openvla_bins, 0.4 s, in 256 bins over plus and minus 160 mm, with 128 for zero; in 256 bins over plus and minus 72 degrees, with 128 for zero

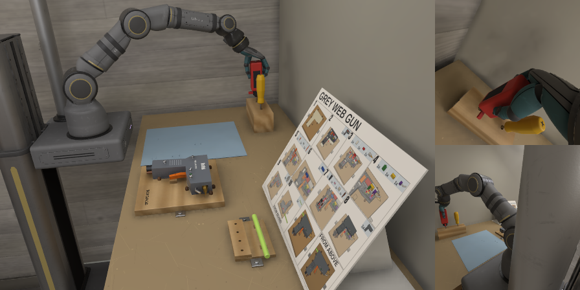R 142 -260 1405, 6 91 42, 100 -8 3, 36, tips 13 17 105, 17 66 105, 3 65 106. Base. Camera 535, -6 -91 -42

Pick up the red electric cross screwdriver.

126 86 109 128 128 128 67 128 128 128 128 128 128 128 128 128 128 128 128
